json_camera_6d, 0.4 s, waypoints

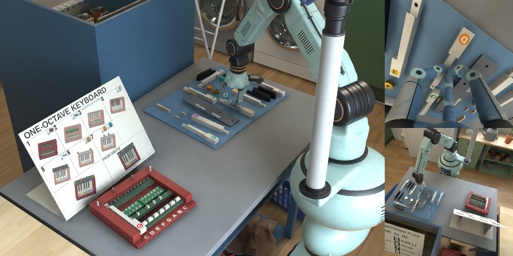R 170 -98 2011, -1 81 59, -66 44 -61, 2, tips 0 -14 146, 6 3 146, -6 3 146. Base. Camera 1140, 1 -81 -59
{"arm": {"position": [0.170, -0.098, 2.011], "rotation": [0.755, 0.392, -0.525, -0.655, 0.444, -0.611], "gripper": 0.002, "thumb": [0.000, -0.014, 0.146], "index": [0.006, 0.003, 0.146], "middle": [-0.006, 0.003, 0.146]}, "base": [0.000, 0.000, 0.000]}

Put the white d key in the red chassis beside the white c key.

{"arm": {"position": [0.171, -0.119, 1.996], "rotation": [0.755, 0.392, -0.525, -0.655, 0.444, -0.611], "gripper": 0.000, "thumb": [0.000, -0.003, 0.141], "index": [-0.008, -0.005, 0.137], "middle": [0.008, -0.005, 0.138]}, "base": [0.000, 0.000, 0.000]}
